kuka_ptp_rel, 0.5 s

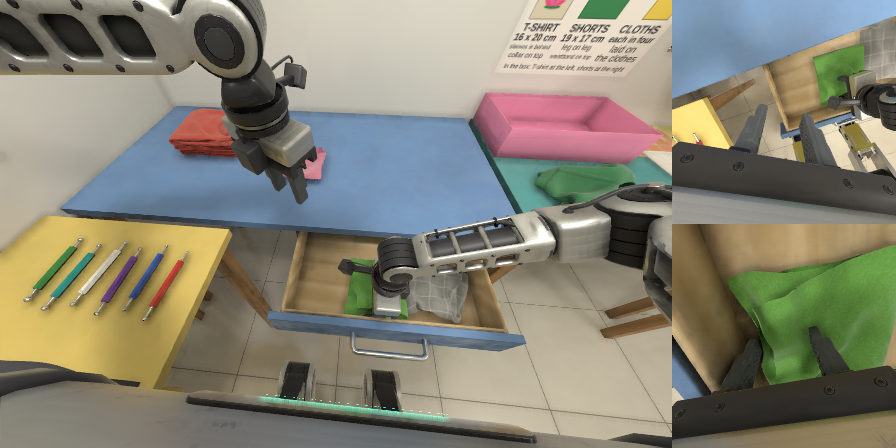R joints 71 27 -114 112 60 -68 5, 302 -76 694, 0 1 -100, 100 0 0, 58. L joints 108 40 -96 120 98 -83 47, 378 105 973, 12 -7 -99, -53 -85 0, 40. Torso joints 360. Base. Head 5 52. Camera 115 6 1226, 61 5 -79, 9 -100 0

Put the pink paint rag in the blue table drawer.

R: PTP_REL {A1 10.51, A2 4.51, A3 5.76, A4 10.49, A5 11.95, A6 -6.78, A7 -0.01}
